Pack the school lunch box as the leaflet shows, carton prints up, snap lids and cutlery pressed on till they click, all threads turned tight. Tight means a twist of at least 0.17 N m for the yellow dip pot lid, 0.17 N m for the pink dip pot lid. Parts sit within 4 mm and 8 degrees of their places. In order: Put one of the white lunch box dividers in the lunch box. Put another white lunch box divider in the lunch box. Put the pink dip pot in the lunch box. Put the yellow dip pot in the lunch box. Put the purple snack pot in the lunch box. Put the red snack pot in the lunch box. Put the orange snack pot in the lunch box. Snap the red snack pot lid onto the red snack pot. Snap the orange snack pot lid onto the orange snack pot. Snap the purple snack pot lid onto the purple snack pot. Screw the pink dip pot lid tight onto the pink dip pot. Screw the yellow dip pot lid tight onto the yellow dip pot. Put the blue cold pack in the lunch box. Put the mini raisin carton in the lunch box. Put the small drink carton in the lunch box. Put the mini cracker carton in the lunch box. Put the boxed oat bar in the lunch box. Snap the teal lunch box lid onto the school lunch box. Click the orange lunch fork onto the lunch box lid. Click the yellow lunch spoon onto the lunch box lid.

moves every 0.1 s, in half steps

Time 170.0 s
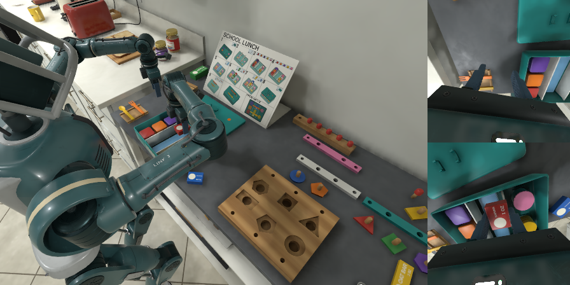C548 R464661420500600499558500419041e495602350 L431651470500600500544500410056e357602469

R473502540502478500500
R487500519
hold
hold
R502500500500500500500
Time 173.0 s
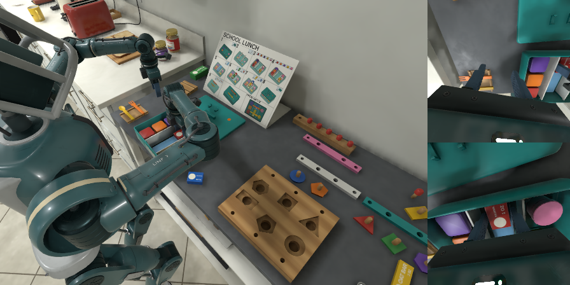C548 R462673424500600500564500423049e490609355 L431651470500600500544500410056e357602469

R500440500
R504438494500504500500
R523456458500526500500
R547476419500552500500
R561486396498566502500e564476402
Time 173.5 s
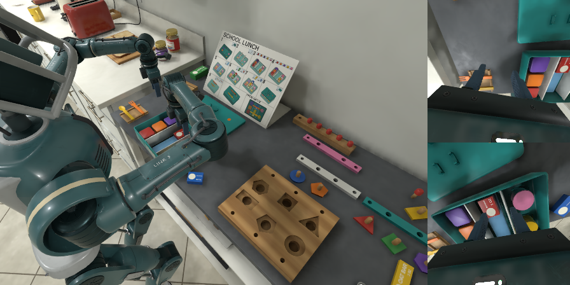C548 R467661415501600501548500412049e497602347 L431651470500600500544500410056e357602469

R561486390498570502500e557476392
R561486390498570500500e549484387
R563488388498572500500
R563488388498572502500
R563486388498572502500
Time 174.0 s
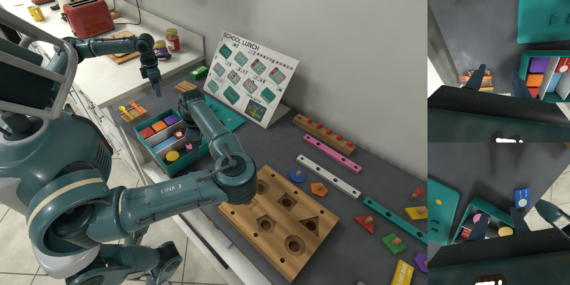C548 R482657389500600501491501400049e510598315 L431651470500600500544500410056e357602469

R563486390498570500500
R563486388498572500500
R563486388498572500500
R563488390498570502500
R559488396498566502500
